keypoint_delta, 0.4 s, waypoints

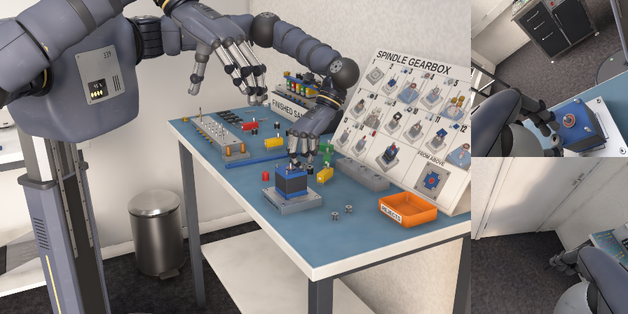R -25 192 730, 0 100 0, 87 0 -49, 96, tips 15 -12 123, 21 106 124, 4 106 125, -13 107 122, -28 104 102. L 139 462 1077, -1 100 0, 83 1 55, 17, tips 15 -31 124, 24 -63 126, 7 -63 126, -10 -41 66, -21 -39 59. Base. Camera 575, -2 38 92, 100 5 0

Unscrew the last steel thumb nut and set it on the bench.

R499500499501500501501500501 L500503498502500474500500531t499500500i500500500r500500499l500500499 B500500500
